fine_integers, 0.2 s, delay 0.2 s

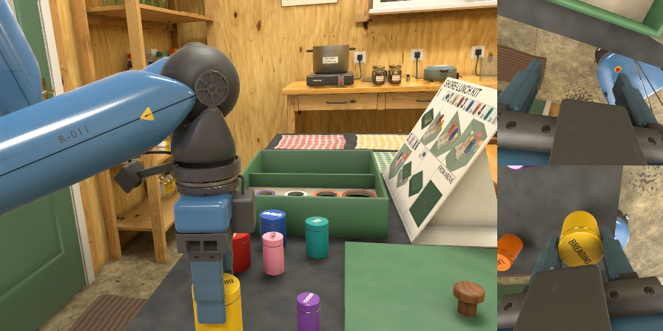R 491 4 103, 0 0 -100, 0 -100 0, 51. L 387 468 116, 0 0 -100, 0 -100 0, 94. Base. Camera 574 -388 357, -10 96 -27, 99 9 -5
49062,378,10285,-31413,-5,-10,5116,38711,46823,11613,-31413,10,8,9400,0,0,0

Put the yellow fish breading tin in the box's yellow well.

49086,385,11087,-31417,0,3,4553,38692,46810,11636,-31412,10,5,9400,-1,1,0
